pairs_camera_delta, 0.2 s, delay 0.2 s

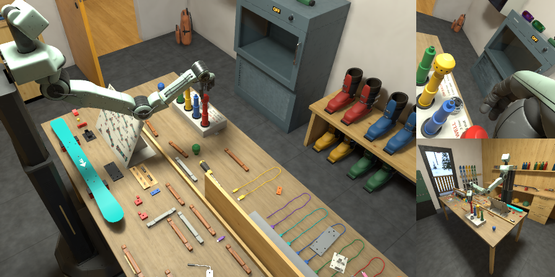R -22 -256 1922, 0 70 71, 28 -69 67, 58, tips 20 18 149, 30 95 150, 8 95 150, -13 49 79. Base. Camera 2298, 0 -71 -71

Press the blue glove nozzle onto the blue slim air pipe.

position x=-39 y=-70 z=+36 rotation rx=-0.3 ry=+2.0 rz=+2.0 grip=+6 thumb thumb_x=+0 thumb_y=-3 thumb_z=+0 index index_x=+0 index_y=+3 index_z=+0 middle middle_x=+0 middle_y=+3 middle_z=+0 ring ring_x=+0 ring_y=-1 ring_z=-1 | base forward=+0 left=+0 turn_left=+0.0
